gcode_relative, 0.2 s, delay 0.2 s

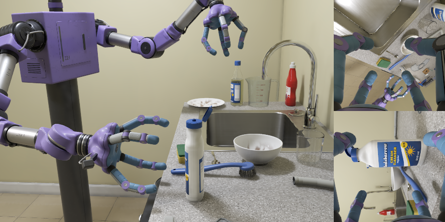R 777 -513 112, 96 25 -9, -24 67 -70, 160, tips 0 -90 179, 90 0 179, 0 90 179, -90 0 179. L 801 85 335, 33 -32 -89, 91 37 20, 84, tips 0 52 179, 52 0 179, 0 -52 179, -52 0 179. Camera 1146 -1214 444, -42 87 -26, 91 42 -4

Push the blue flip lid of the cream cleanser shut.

T1 G91 G1 X33.0 Y9.1 Z-7.4 A0.0 B0.0 C0.0 S149.1
T1 M100 (index) -3.0 0.0 0.0
T1 M100 (middle) 0.0 -3.0 0.0
T1 M100 (ring) 3.0 0.0 0.0
T2 G91 G1 X-0.1 Y0.0 Z0.0 A0.0 B0.0 C0.0 S84.8
